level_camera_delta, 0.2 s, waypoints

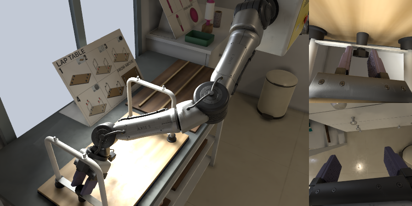R 569 735 1520, -38 91 19, 46 0 89, 94. L -214 688 499, -42 76 -50, 76 -1 -65, 36. Base. Camera 760, 0 60 80, 100 -1 0

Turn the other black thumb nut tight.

R500500500500500500500 L480500481500500500500 B500500500
